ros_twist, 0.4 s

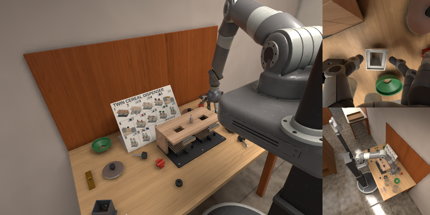R 545 -284 57, 1 -1 -100, 92 -39 1, 72, tips 0 -49 176, 30 125 157, 0 47 178, -30 125 157. Base. Camera -135 524 678, 76 -44 -48, -54 -84 -8

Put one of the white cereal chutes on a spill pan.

twist: {linear: {x: 0.000, y: 0.000, z: 0.000}, angular: {x: 0.00, y: 0.00, z: 0.00}}
gripper: {position: 0.059}
thumb: {thumb_x: 0.000, thumb_y: 0.019, thumb_z: 0.000}
index: {index_x: 0.000, index_y: 0.000, index_z: 0.000}
middle: {middle_x: 0.000, middle_y: -0.020, middle_z: 0.000}
ring: {ring_x: 0.000, ring_y: 0.000, ring_z: 0.000}
cmd_vel: {linear: {x: 0.000, y: 0.000}, angular: {z: 0.000}}
